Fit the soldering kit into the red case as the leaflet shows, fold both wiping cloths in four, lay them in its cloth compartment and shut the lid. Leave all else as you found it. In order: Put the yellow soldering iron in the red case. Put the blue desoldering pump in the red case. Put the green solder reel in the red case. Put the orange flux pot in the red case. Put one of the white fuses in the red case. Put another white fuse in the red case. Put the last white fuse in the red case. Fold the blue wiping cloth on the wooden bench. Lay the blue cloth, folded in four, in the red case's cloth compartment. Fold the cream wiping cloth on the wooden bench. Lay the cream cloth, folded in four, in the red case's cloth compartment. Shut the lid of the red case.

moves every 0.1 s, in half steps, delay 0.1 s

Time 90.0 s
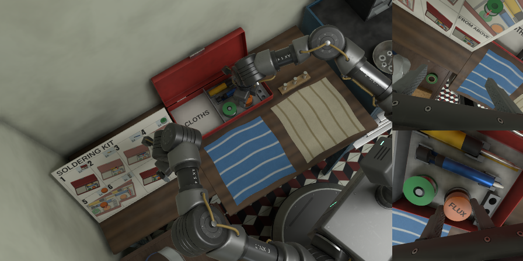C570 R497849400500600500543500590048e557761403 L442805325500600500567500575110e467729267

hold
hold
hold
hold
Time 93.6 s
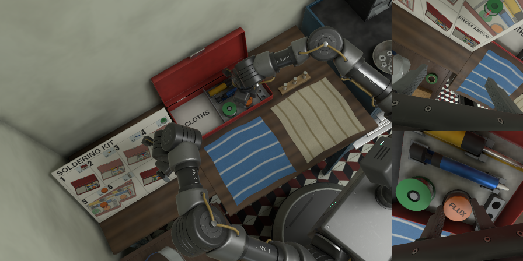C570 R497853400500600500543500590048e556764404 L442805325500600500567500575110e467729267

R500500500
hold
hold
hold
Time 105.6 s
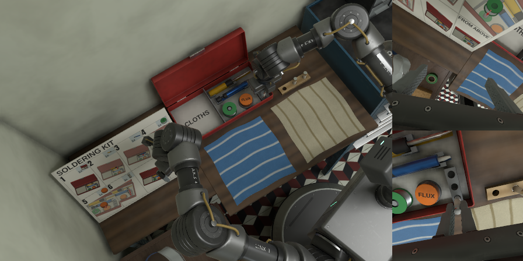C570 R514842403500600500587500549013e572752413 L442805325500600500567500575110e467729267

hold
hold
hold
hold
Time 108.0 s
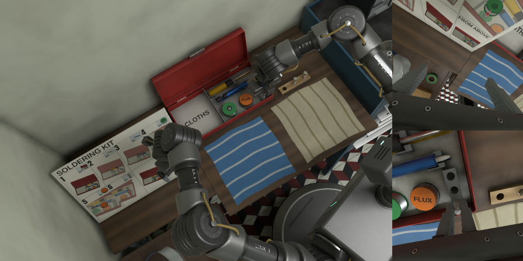C570 R514848403500600500587500549013e571756414 L442805325500600500567500575110e467729267

hold
hold
hold
hold
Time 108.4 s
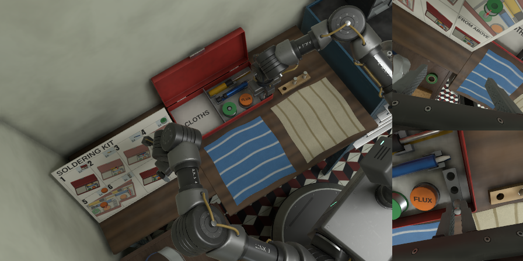C570 R514848403500600500587500549013e571756414 L442805325500600500567500575110e467729267

R500498500500500500510
R500498500500500500507
hold
hold
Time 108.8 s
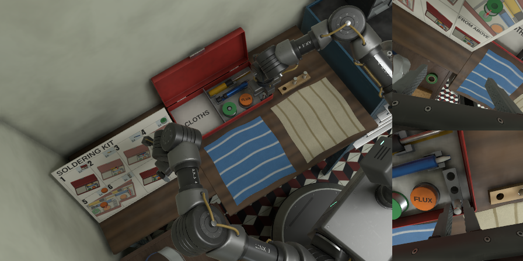C570 R514847403500600500587500549020e571756414 L442805325500600500567500575110e467729267

hold
hold
hold
hold
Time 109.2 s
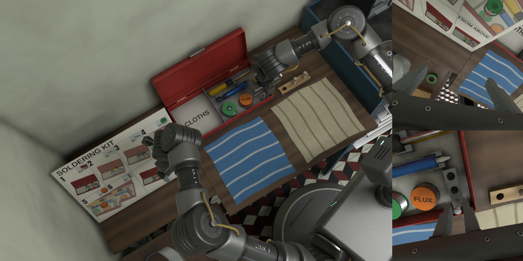C570 R514847403500600500587500549020e571756414 L442805325500600500567500575110e467729267

hold
hold
hold
hold
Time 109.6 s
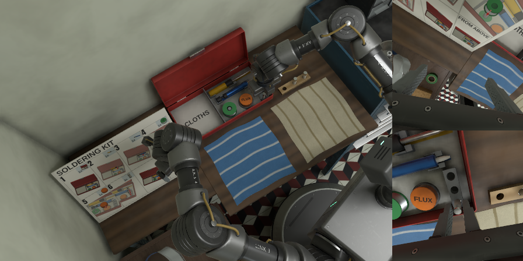C570 R514847403500600500587500549020e571756414 L442805325500600500567500575110e467729267

hold
hold
hold
R501490499
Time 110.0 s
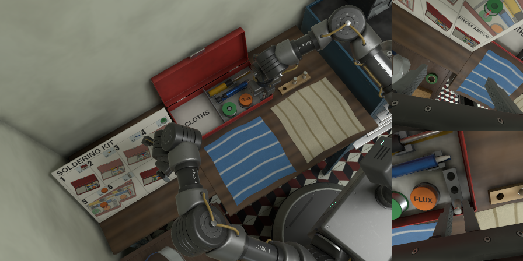C570 R514847403500600500587500549020e571756414 L442805325500600500567500575110e467729267

R503476500
R512456505
R528444513500500500503
R558452526
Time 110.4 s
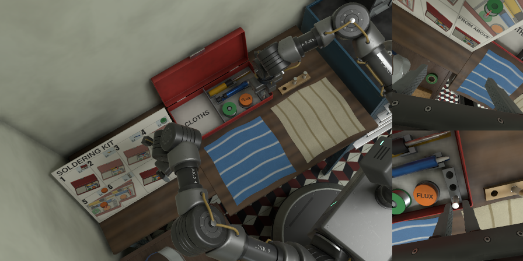C570 R517839404500600500587500549020e575751415 L442805325500600500567500575110e467729267

R584472537500500500505e582472534
R598488544
R600500543
R583514536
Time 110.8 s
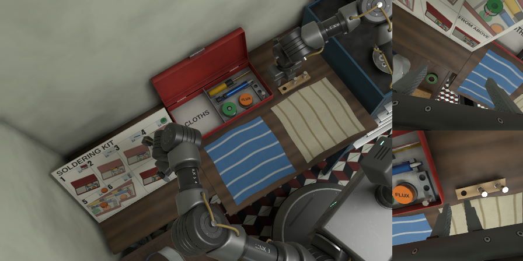C570 R536836412499600500587500549025e594747423 L442805325500600500567500575110e467729267

R565524528
R535528515
R514526506
R501514501
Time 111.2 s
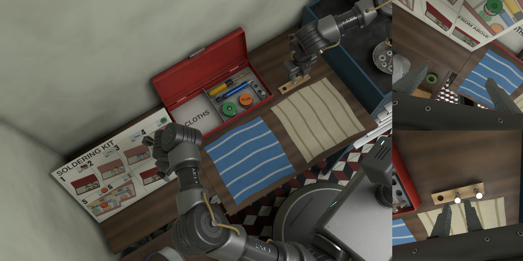C570 R545841417500600500587500549025e602751427 L442805325500600500567500575110e467729267

hold
hold
R501500499
hold
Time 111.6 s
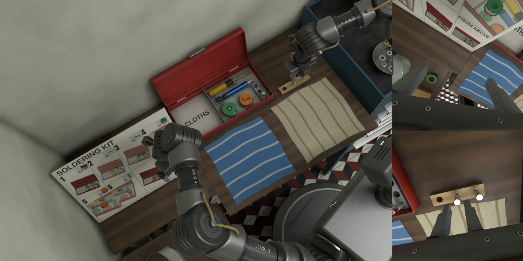C570 R545842416500600500587500549025e602751428 L442805325500600500567500575110e467729267

hold
hold
hold
hold
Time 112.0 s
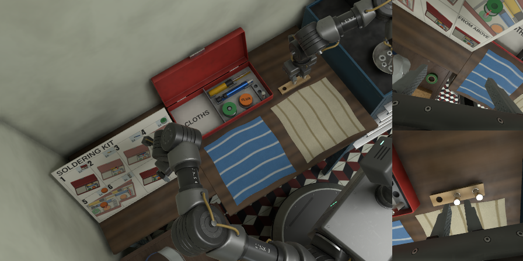C570 R545842416500600500587500549025e602751428 L442805325500600500567500575110e467729267

hold
hold
hold
hold
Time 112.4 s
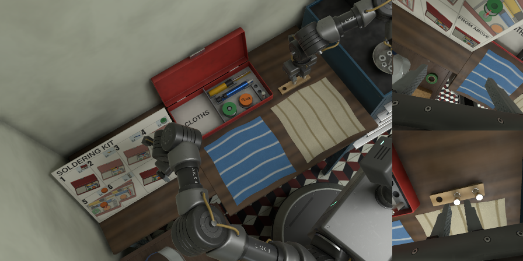C570 R545842416500600500587500549025e602751428 L442805325500600500567500575110e467729267

hold
hold
hold
hold
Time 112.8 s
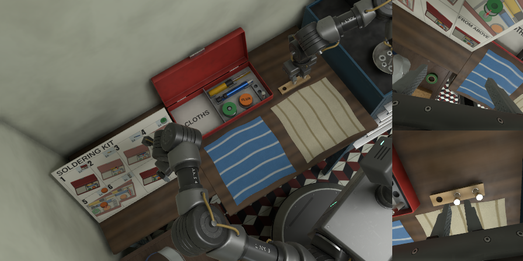C570 R545842416500600500587500549025e602751428 L442805325500600500567500575110e467729267

hold
hold
hold
hold
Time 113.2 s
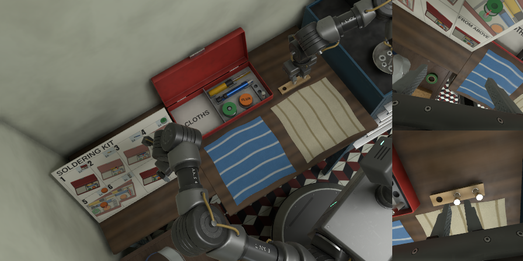C570 R545842416500600500587500549025e602751428 L442805325500600500567500575110e467729267

hold
hold
hold
hold
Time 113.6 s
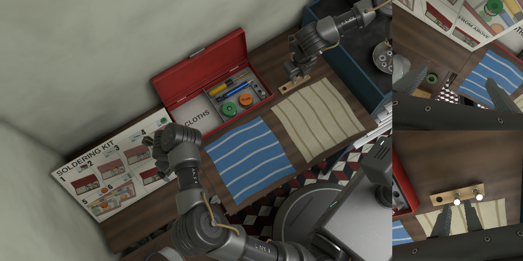C570 R545842416500600500587500549025e602751428 L442805325500600500567500575110e467729267

hold
hold
hold
hold
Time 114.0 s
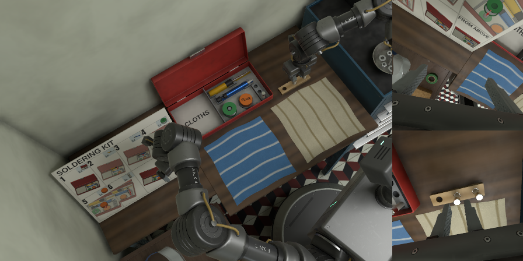C570 R545842416500600500587500549025e602751428 L442805325500600500567500575110e467729267

hold
hold
hold
R499508501
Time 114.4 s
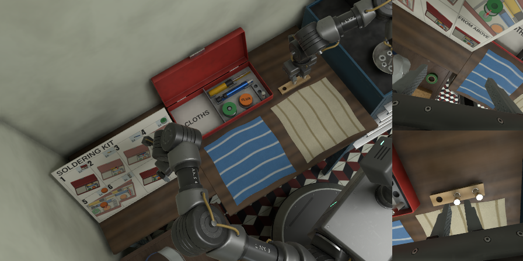C570 R545842416500600500587500549025e602751428 L442805325500600500567500575110e467729267

R497518503
R499526501
R499528501
R500526500
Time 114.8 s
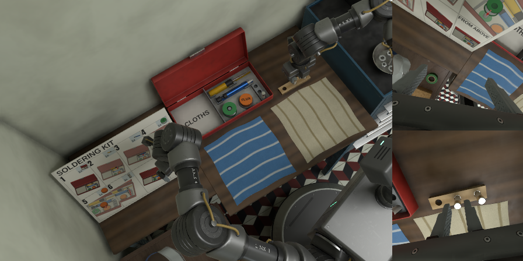C570 R545847417500600500587500549025e600754428 L442805325500600500567500575110e467729267

R500520500
R500510500
Re497496497
hold
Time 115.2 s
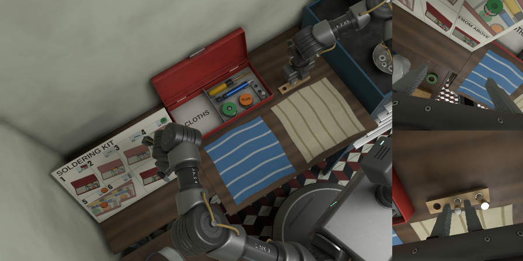C570 R545849417500600500587500549025e600756429 L442805325500600500567500575110e467729267

R500500500500500500484
hold
hold
hold
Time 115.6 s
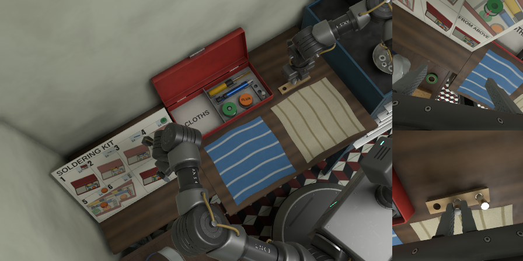C570 R545849417500600500587500549013e600755429 L442805325500600500567500575110e467729267

hold
R500498500500500500495
hold
R500500500500500500504
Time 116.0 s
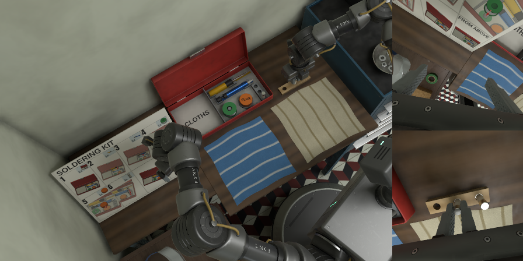C570 R545849417500600500587500549013e600755429 L442805325500600500567500575110e467729267

hold
hold
hold
hold
